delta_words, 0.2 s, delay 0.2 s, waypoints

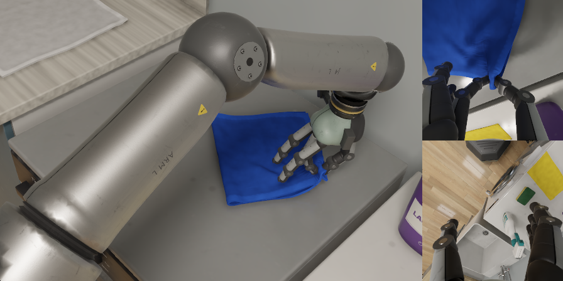R 294 473 25, 0 100 0, 1 0 100, 126, tips 0 -75 145, 23 74 147, 0 74 147, -23 74 147. L 240 744 691, -9 100 0, 99 9 13, 2, tips 0 10 145, 23 -78 145, 0 -10 148, -23 -78 145. Camera 1656, 3 70 71, 100 -5 0

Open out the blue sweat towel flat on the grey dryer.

R right 0 tipaway 0 L right 8 down 27 away 1 tipaway 0 close 2t500484492m500528485r500499500
